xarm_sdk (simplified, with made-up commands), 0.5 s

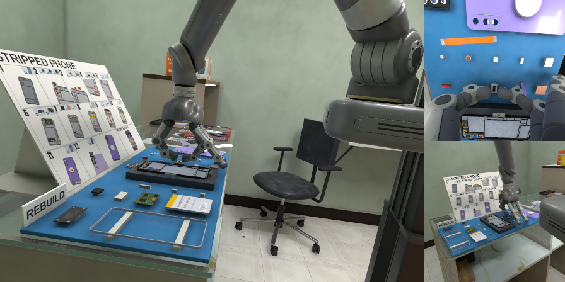R 522 105 24, 0 0 -100, -96 -26 0, 11, tips 0 -18 158, 30 119 162, 0 16 160, -30 125 157. Base. Camera 192 749 240, 34 -92 -21, -93 -37 10
arm.set_servo_cartesian([521.9, 104.9, 23.8, 179.7, 0.0, -74.8])
arm.set_gripper_position(59)
arm.move_thumb(0.0, -18.1, 157.8)
arm.move_index(30.3, 118.9, 162.1)
arm.move_middle(0.0, 15.9, 160.2)
arm.move_ring(-30.3, 124.9, 156.6)
base.move(0.0, 0.0, 0.0)

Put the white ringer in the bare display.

arm.set_servo_cartesian([521.8, 104.3, 21.4, 179.9, 0.0, -74.8])
arm.set_gripper_position(54)
arm.move_thumb(0.0, -15.6, 157.7)
arm.move_index(30.3, 124.4, 156.4)
arm.move_middle(0.0, 14.0, 160.2)
arm.move_ring(-30.3, 124.0, 156.9)
base.move(0.1, 0.0, 0.0)
